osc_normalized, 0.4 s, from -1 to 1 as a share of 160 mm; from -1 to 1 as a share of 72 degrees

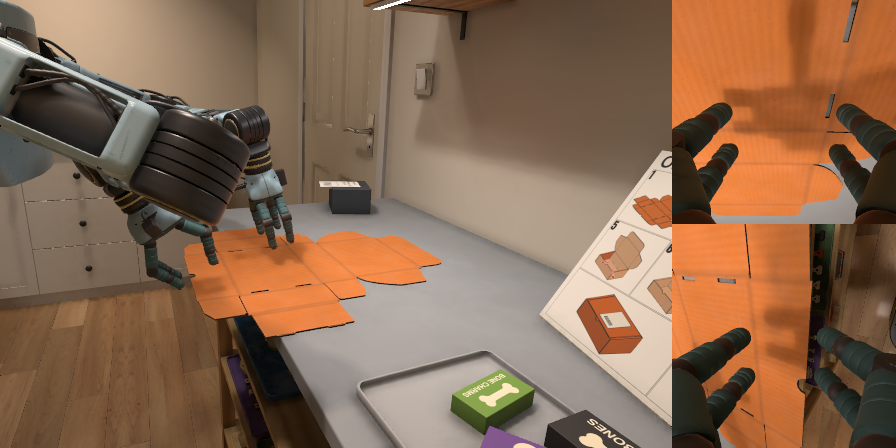R 323 -57 43, 53 0 -85, -85 0 -53, 49, tips 18 -33 131, 19 33 131, -19 33 131, -19 -32 131. L 497 58 52, 24 0 -97, -1 100 0, 78, tips 19 47 131, 19 -47 131, -19 -46 131, -19 46 131. Base. Camera 261 -812 335, 38 88 -28, 92 -38 3

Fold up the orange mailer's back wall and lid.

[0.043, 0.086, 0.015, 0.000, -0.014, 0.000, 0.38, 0.000, 0.031, 0.000, 0.000, -0.021, 0.000, 0.000, -0.028, 0.000, 0.000, 0.035, 0.000, 0.151, 0.294, 0.123, -0.208, 0.119, 0.303, -0.46, 0.000, 0.000, 0.000, 0.000, 0.000, 0.000, 0.000, 0.000, 0.000, 0.000, 0.000, 0.000, 0.000, 0.000, 0.000]
